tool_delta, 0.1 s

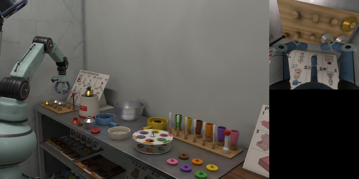R -551 452 1981, 1 100 -1, -37 1 93, 40, tips 0 -28 133, 24 14 132, -24 14 133. Base. Camera 567, 0 20 98, 100 -1 0

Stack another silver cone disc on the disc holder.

R520537527499501498500t500500500i500500501m500500500 B500500500
